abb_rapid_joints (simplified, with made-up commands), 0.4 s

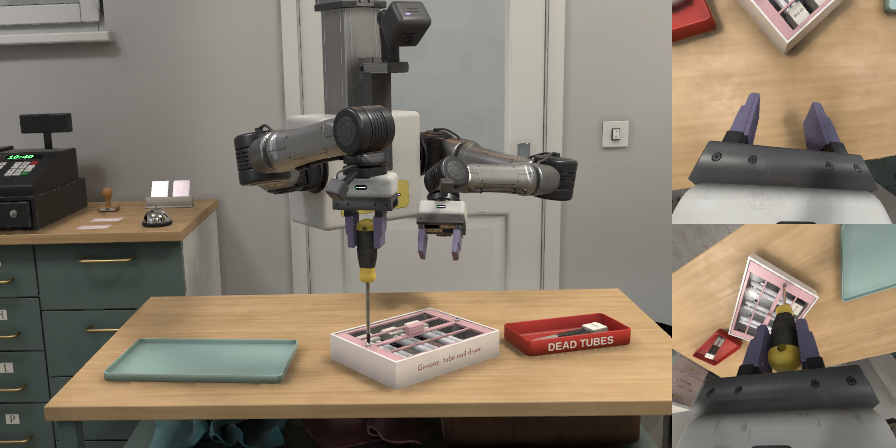R joints 103 39 -91 46 -88 102 56, 663 -435 225, 0 0 -100, -75 -66 0, 31. L joints 84 11 -84 108 -124 69 50, 483 -132 126, 42 -49 -76, -76 -65 0, 56. Torso joints 253. Base. Camera 1675 -1148 496, -82 53 -19, 55 84 -3
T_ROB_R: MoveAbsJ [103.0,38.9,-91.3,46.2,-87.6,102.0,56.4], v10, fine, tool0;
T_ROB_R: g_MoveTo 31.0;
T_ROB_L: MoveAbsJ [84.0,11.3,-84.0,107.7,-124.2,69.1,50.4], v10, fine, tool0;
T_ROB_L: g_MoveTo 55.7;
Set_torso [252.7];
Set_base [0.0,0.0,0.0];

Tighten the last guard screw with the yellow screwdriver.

T_ROB_R: MoveAbsJ [102.5,39.0,-90.2,46.3,-88.1,102.6,6.8], v20, fine, tool0;
T_ROB_R: g_MoveTo 21.5;
T_ROB_L: MoveAbsJ [84.0,11.4,-84.0,107.6,-124.2,69.1,50.4], v10, fine, tool0;
Set_base [-0.1,-0.1,0.0];
